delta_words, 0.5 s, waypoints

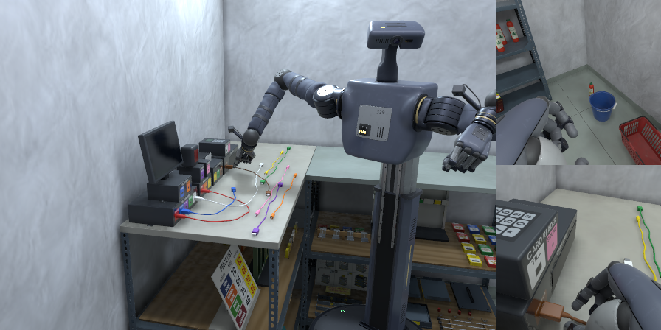R -56 590 1986, -47 87 16, 34 0 94, 6, tips 15 32 124, 16 62 125, 6 42 71, -10 41 64, -21 39 56. L 489 326 1050, -45 86 22, 43 0 90, 15, tips 17 -26 106, 17 -68 108, 7 -44 74, -10 -40 66, -21 -39 60. Base. Camera 636, 0 29 96, 100 0 0

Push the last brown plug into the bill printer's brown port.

R right 50 up 62 near 12 tipaway 0 open 8t500494501i499505500m500502503r500500501l500500503 L right 1 tipaway 0t500500500i500500500m500500500r500500500l500500500 B500500500
